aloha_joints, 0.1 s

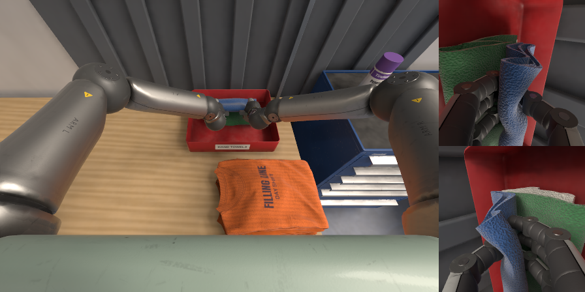R joints 85 26 -125 85 -16 -46 -47, 738 -141 888, 81 1 -59, -59 0 -81, 6, tips 0 -10 147, 23 4 146, 0 14 148, -23 4 147. L joints 85 5 -127 74 -33 -46 -25, 734 15 886, 81 0 -59, 59 1 81, 7, tips 0 12 146, 23 -4 147, 0 -12 148, -23 -4 146. Torso joints 795. Base. Head 0 57. Camera 126 -1 1508, 54 0 -84, 0 -100 0
[1.488, 0.081, -2.209, 1.292, -0.571, -0.810, -0.437, 0.05, 0.000, 0.012, 0.146, 0.023, -0.004, 0.147, 0.000, -0.012, 0.148, -0.023, -0.004, 0.146, 1.475, 0.451, -2.181, 1.486, -0.278, -0.805, -0.818, 0.05, 0.000, -0.010, 0.147, 0.023, 0.004, 0.146, 0.000, 0.014, 0.148, -0.023, 0.004, 0.147, 0.795, 0.000, 0.000, 0.000, 0.000, 1.000]

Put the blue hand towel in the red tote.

[1.473, 0.079, -2.220, 1.294, -0.557, -0.823, -0.437, 0.00, 0.000, -0.004, 0.139, 0.023, 0.003, 0.144, 0.000, -0.003, 0.144, -0.023, 0.003, 0.143, 1.462, 0.450, -2.195, 1.489, -0.253, -0.816, -0.824, 0.00, 0.000, 0.009, 0.138, 0.023, -0.003, 0.143, 0.000, 0.003, 0.143, -0.023, -0.003, 0.144, 0.795, 0.000, 0.000, 0.000, 0.000, 1.000]
